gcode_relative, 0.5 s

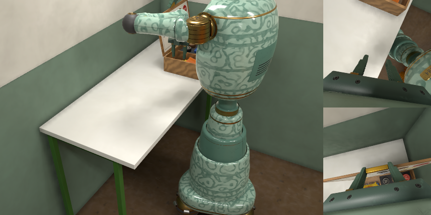R 636 -259 358, 45 13 -88, 26 -97 -1, 60. L 298 57 233, 1 0 -100, -94 -35 -1, 50. Base. Camera -809 1352 1075, 57 -59 -57, -72 -69 0

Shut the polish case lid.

T1 G91 G1 X-0.9 Y-0.5 Z0.6 A0.0 B0.0 C0.0 S56.9
